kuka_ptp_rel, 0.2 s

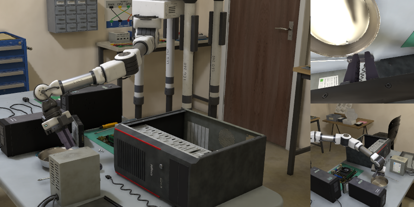R joints -31 81 99 59 114 99 58, 855 129 83, -14 48 -87, -99 -9 12, 12. Torso joints 676. Base. Camera 1935 1401 731, -75 -60 -28, -63 78 1

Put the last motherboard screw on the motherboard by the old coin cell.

PTP_REL {A1 7.69, A2 -1.51, A3 0.70, A4 -14.28, A5 1.20, A6 -0.80, A7 -3.25}
